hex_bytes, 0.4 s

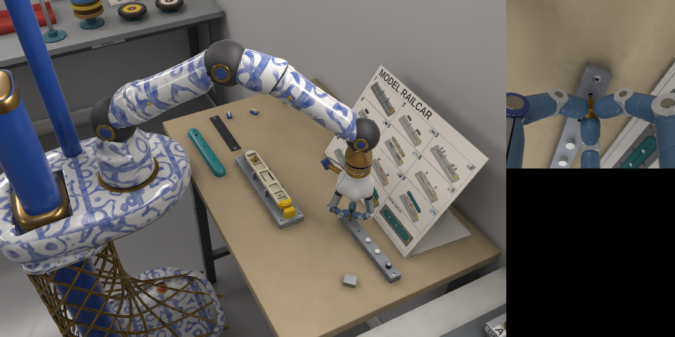R 213 908 823, 0 100 0, 97 0 25, 7, tips 0 -11 132, 10 6 131, -10 6 132. Base. Camera 950, -2 67 74, 100 3 0

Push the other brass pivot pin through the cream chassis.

A3B4BE5E37F98036F1FFF800800800800800800800800800800800800
